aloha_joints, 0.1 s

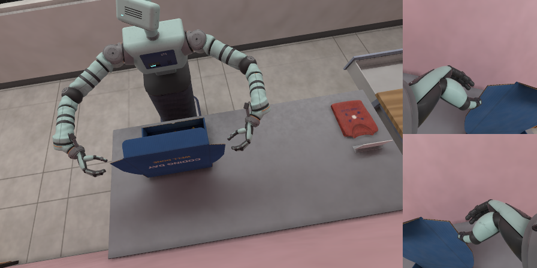R joints 70 67 -41 66 140 -47 40, 694 -280 1109, 16 93 -33, 99 -17 0, 30, tips 13 18 104, 18 61 105, 3 60 105. L joints 69 67 -40 67 139 -46 41, 694 280 1109, 16 -93 -34, -98 -18 0, 30, tips 12 -18 104, 18 -60 105, 4 -61 106. Torso joints 207. Base. Camera 970 146 1889, -40 1 -92, 17 98 -6
[1.210, 1.166, -0.703, 1.163, 2.418, -0.811, 0.719, 0.37, 0.012, -0.018, 0.104, 0.018, -0.060, 0.105, 0.004, -0.061, 0.106, 1.216, 1.168, -0.716, 1.158, 2.444, -0.815, 0.702, 0.38, 0.013, 0.018, 0.104, 0.018, 0.061, 0.105, 0.003, 0.060, 0.105, 0.207, 0.000, 0.000, 0.000]

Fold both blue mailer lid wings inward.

[1.257, 1.178, -0.759, 1.174, 2.351, -0.822, 0.762, 0.33, 0.012, -0.021, 0.104, 0.018, -0.057, 0.105, 0.004, -0.057, 0.106, 1.271, 1.186, -0.791, 1.192, 2.356, -0.800, 0.776, 0.34, 0.013, 0.021, 0.105, 0.018, 0.059, 0.105, 0.003, 0.057, 0.105, 0.207, 0.000, 0.000, 0.000]
